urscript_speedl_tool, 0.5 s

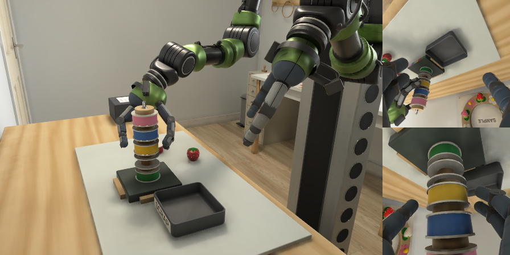R -104 271 650, 1 73 -68, 100 1 2, 78, tips 0 -48 145, 12 47 147, -12 47 147. L 109 174 496, -42 90 13, -29 0 -96, 103, tips 0 61 146, 12 -59 147, -12 -59 147. Base. Camera 388, 0 34 94, 100 0 0

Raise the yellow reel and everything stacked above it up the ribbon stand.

speedl(in_tool([0.001, 0.001, -0.001, -0.03, 0.02, 0.00]), a=5) # right
rq_move(150) # right
set_thumb([0.000, 0.033, 0.000]) # right
set_index([0.000, -0.027, -0.001]) # right
set_middle([0.000, -0.027, -0.001]) # right
speedl(in_tool([0.000, 0.000, 0.000, 0.00, 0.00, 0.00]), a=5) # left
rq_move(45) # left
set_thumb([0.000, 0.000, 0.000]) # left
set_index([0.000, 0.000, 0.000]) # left
set_middle([0.000, 0.000, 0.000]) # left
set_base([0.000, 0.000, 0.000])
